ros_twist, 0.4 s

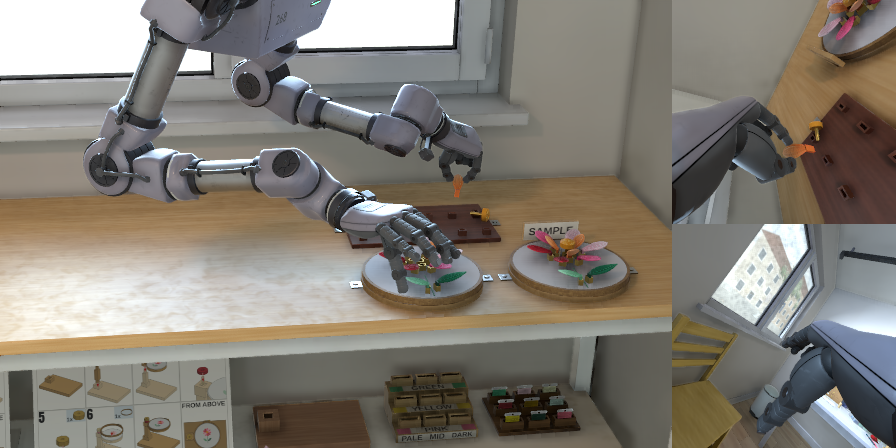R 406 -235 217, 67 -20 -71, 67 -25 70, 96, tips 15 -12 123, 26 105 124, 5 106 125, -16 106 122, -40 102 103. L 236 410 106, -20 41 -89, -83 -55 -6, 8, tips 14 -30 124, 22 -61 125, 5 -45 63, -12 -42 56, -28 -40 51. Base. Camera 897 -1605 930, -38 83 -41, 90 43 2

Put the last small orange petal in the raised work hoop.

right_twist: {linear: {x: 0.000, y: 0.000, z: 0.000}, angular: {x: 0.00, y: 0.00, z: 0.00}}
right_gripper: {position: 0.096}
right_thumb: {thumb_x: 0.000, thumb_y: 0.000, thumb_z: 0.000}
right_index: {index_x: 0.000, index_y: 0.000, index_z: 0.000}
right_middle: {middle_x: 0.000, middle_y: 0.000, middle_z: 0.000}
right_ring: {ring_x: 0.000, ring_y: 0.000, ring_z: 0.000}
right_little: {little_x: 0.000, little_y: 0.000, little_z: 0.000}
left_twist: {linear: {x: 0.126, y: -0.119, z: 0.012}, angular: {x: -0.04, y: 0.40, z: -0.99}}
left_gripper: {position: 0.000}
left_thumb: {thumb_x: 0.000, thumb_y: 0.000, thumb_z: 0.000}
left_index: {index_x: 0.000, index_y: 0.000, index_z: 0.000}
left_middle: {middle_x: 0.000, middle_y: 0.000, middle_z: 0.000}
left_ring: {ring_x: 0.000, ring_y: 0.000, ring_z: 0.000}
left_little: {little_x: 0.000, little_y: 0.000, little_z: 0.000}
cmd_vel: {linear: {x: 0.000, y: 0.000}, angular: {z: 0.000}}
